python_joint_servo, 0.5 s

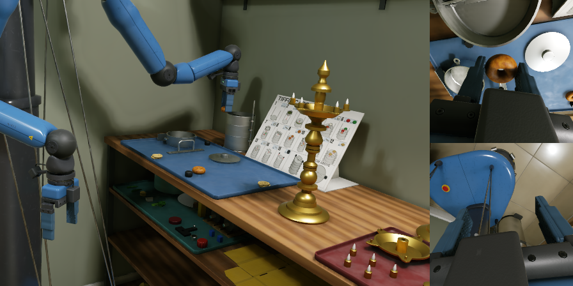R joints 0 -36 111 0 -75 0, 190 -216 799, 0 0 -100, 0 -100 0, 94. L joints 48 32 81 -1 -112 -19, 434 610 1031, -2 2 -100, 49 -87 -2, 45. Torso joints 793. Base. Camera 785 -1124 1308, -21 95 -24, 97 24 8
right.servo_j([-0.002, -0.636, 1.934, -0.004, -1.300, 0.003])
right.gripper.move(0.094)
left.servo_j([0.830, 0.552, 1.410, -0.026, -1.961, -0.323])
left.gripper.move(0.045)
torso.move(0.793)
base.move(0.000, 0.000, 0.000)

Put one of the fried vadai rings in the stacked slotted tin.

right.servo_j([0.000, -0.637, 1.934, -0.004, -1.300, 0.001])
left.servo_j([0.848, 0.760, 1.041, 0.001, -1.897, -0.040])
left.gripper.move(0.044)
